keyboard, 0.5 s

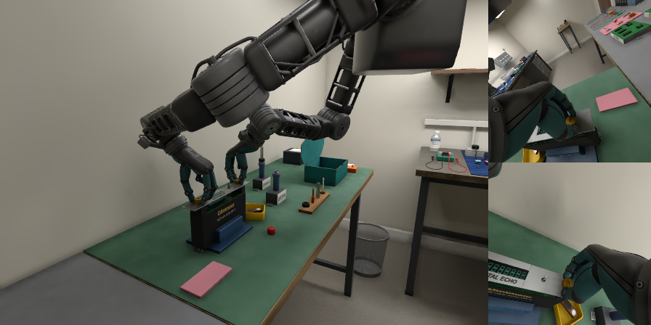R -25 279 890, 0 100 -1, -67 0 74, 16, tips 15 30 124, 24 61 125, 7 61 125, -10 43 56. L -125 280 730, 1 100 0, -97 1 24, 16, tips 15 -30 124, 24 -62 125, 6 -61 125, -10 -43 56. Base. Camera 432, 0 24 97, 100 1 0

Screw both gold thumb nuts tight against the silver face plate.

R> a1 f1 q40 z18 thumb 0 -8 0 index 0 11 2 middle -1 10 0 ring 0 -2 7 L> d1 q38 z18 thumb 0 8 0 index 0 -10 0 middle 0 -10 0 ring 0 3 7
